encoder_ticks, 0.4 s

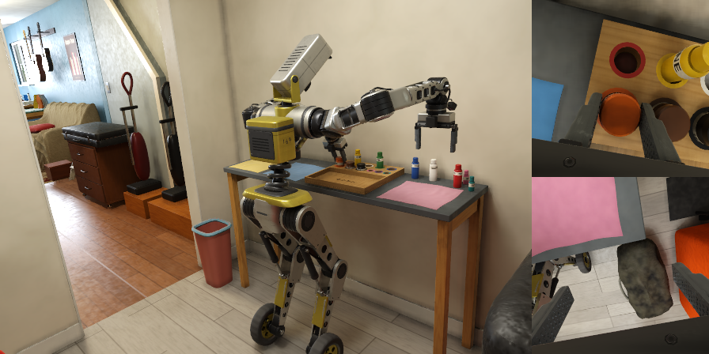R joints 59 124 -53 110 109 -93 -8, 207 -534 239, 0 0 -100, 0 -100 0, 110. L joints 97 22 -112 110 -117 70 -84, 451 46 68, 42 0 -91, -1 -100 0, 41. Torso joints 381. Base. Camera -1152 -1114 598, 65 70 -29, 71 -70 -9
2718,3460,1443,3304,3293,986,1962,110,3148,2295,772,3303,713,2848,1094,41,381,0,0,2048

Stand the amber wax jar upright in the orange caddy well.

2718,3461,1443,3304,3293,986,1961,110,3129,2290,761,3294,691,2838,1102,37,381,0,0,2048
